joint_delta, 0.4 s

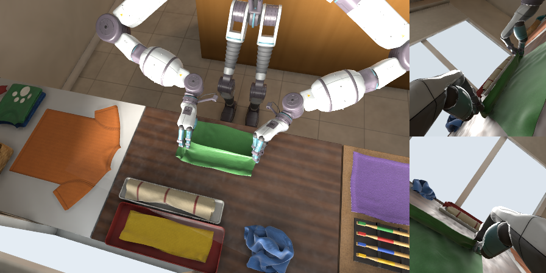R joints 77 52 -87 123 -23 -72 95, 693 -139 825, 60 0 -80, 80 0 60, 0, tips 19 50 153, 29 61 154, 6 61 154. L joints 75 62 -85 122 -38 -40 88, 680 154 827, 68 -12 -72, -60 49 -64, 0, tips 14 -58 150, 30 -55 152, 7 -67 158. Torso joints 435. Base. Camera 1101 118 1812, -42 -17 -89, -26 96 -7

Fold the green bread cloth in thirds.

R493502498502483498505501t506531486i500480490m501490494 L490503503503482495505501t510478490i498514493m500516491 B500500500
